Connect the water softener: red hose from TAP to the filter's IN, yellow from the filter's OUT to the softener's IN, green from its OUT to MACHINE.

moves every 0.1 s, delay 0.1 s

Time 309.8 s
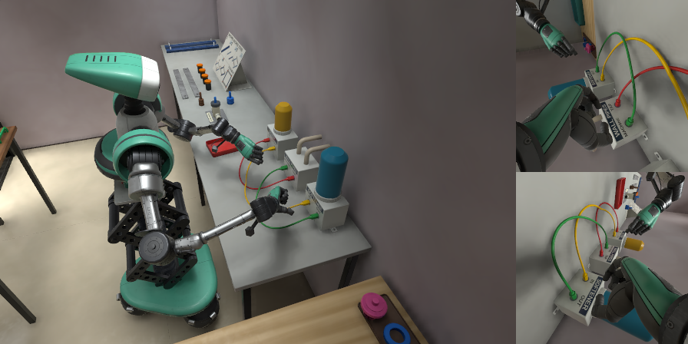C540 R529716457579556526463509593016t517525606i517569608m507543574r490541565l479539560e425701397 L504717531577556531467492594017t517475607i517431608m506456574r490460566l478460559e407723593

hold
hold
hold
hold
hold
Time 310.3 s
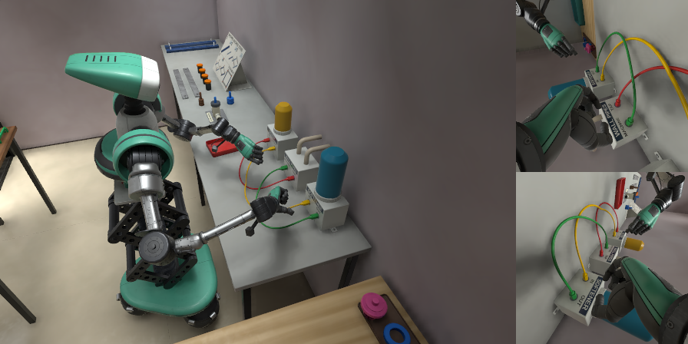C540 R529716457579556526463509593016t517525606i517569608m507543574r490540566l479539560e425701397 L504717531577556531467492594017t517475607i517431608m506456574r490460566l479461560e407723593

hold
hold
hold
hold
hold
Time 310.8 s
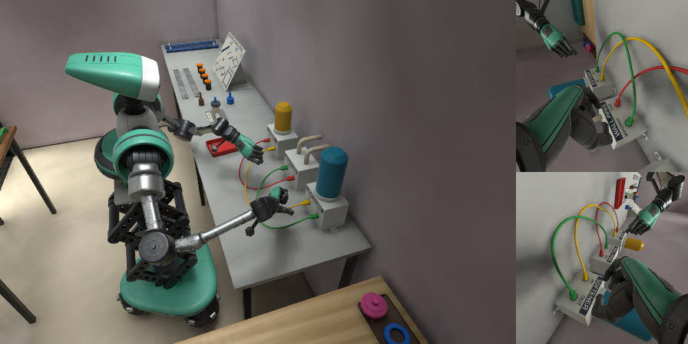C540 R529716457579556526463509593016t517525606i517569608m507543574r490540566l479539560e425701397 L504717531577556531467492594017t517475607i517431608m506456574r490460566l479461560e407723593

done
